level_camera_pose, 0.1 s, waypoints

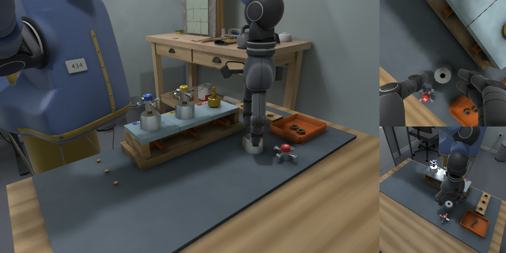R 149 280 566, 0 100 0, 16 0 99, 68, tips 0 -46 176, 15 45 178, -15 44 178. Camera 1165, -1 43 90, 100 3 0
R537570391500600500516500599068t500500500i500500500m500500500

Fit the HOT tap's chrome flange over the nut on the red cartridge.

R537571392500600500515500599068
